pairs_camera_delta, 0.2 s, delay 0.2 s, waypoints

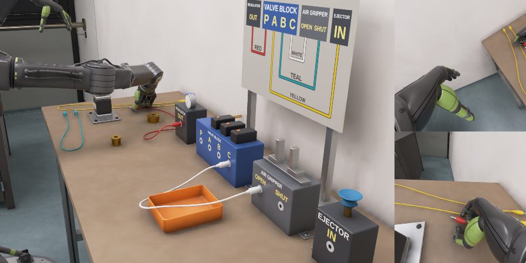R -247 -85 1649, -42 84 35, 8 -35 93, 13, tips 17 27 106, 18 67 108, 7 43 74, -10 40 66, -21 39 59. L -593 -429 1747, 0 94 35, -82 20 -53, 96, tips 15 12 123, 21 -106 124, 4 -106 125, -13 -107 122, -28 -104 102. Base. Camera 508, 0 -93 -36

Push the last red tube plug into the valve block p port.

R: position x=+1 y=+3 z=+3 rotation rx=+0.1 ry=+0.0 rz=+0.0 grip=+1 thumb thumb_x=+0 thumb_y=+0 thumb_z=+0 index index_x=+0 index_y=+0 index_z=+0 ring ring_x=+0 ring_y=+0 ring_z=-1 little little_x=-1 little_y=+0 little_z=+0 | L: position x=+0 y=+0 z=-1 rotation rx=+0.1 ry=+0.0 rz=+0.0 | base forward=+0 left=+0 turn_left=+0.0
